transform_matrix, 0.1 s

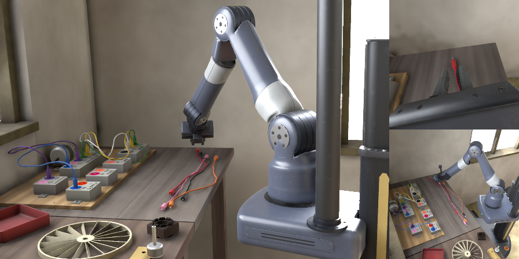R 532 -335 51, 38 -68 -62, -87 -49 0, 24. Base. Camera -314 1203 458, 48 -86 -20, -88 -48 -4
matrix: 0.300 -0.874 0.381 0.532 -0.544 -0.485 -0.685 -0.335 0.784 -0.001 -0.621 0.051; gripper: 0.024
base: 0.000 0.000 0.000

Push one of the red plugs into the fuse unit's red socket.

matrix: 0.301 -0.874 0.381 0.534 -0.537 -0.485 -0.690 -0.338 0.788 0.003 -0.615 0.050; gripper: 0.021
